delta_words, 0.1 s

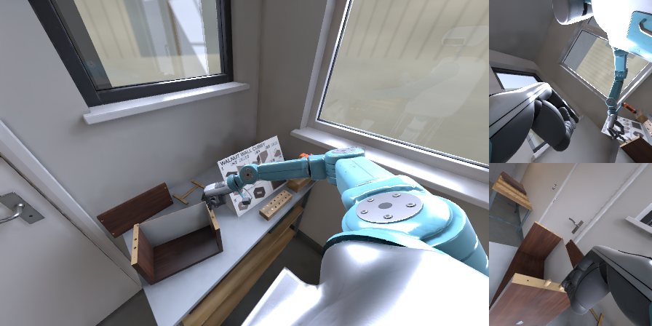R -136 519 412, -30 95 -6, -95 -30 4, 0, tips 21 43 80, 18 44 123, 6 44 74. L -339 300 31, 39 51 77, -36 85 -38, 0, tips 21 -44 80, 17 -48 124, 6 -44 74. Base. Head -44 37. Camera 1492, 0 59 81, 100 0 0

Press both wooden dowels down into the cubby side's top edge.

R right 5 down 26 near 2 tipright 1t500501500i499508503m500500500 L left 1 away 3 tipaway 0t500500500i500500500m500500500 B500500500 E501500
